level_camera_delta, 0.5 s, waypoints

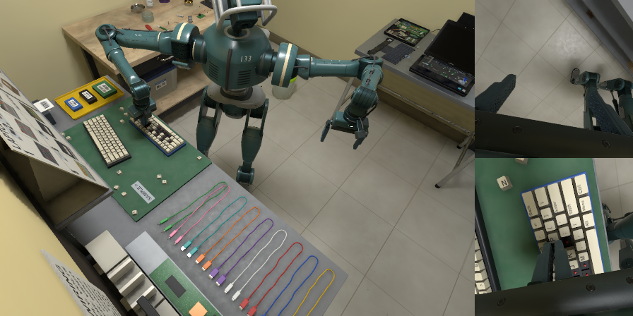R -356 962 910, -13 98 12, 71 0 70, 5. L 432 757 668, 0 100 0, -97 0 24, 110. Base. Camera 1825, 6 80 60, 100 -8 0

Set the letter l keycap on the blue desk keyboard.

R395504587501559500521 L500500501 B500500500
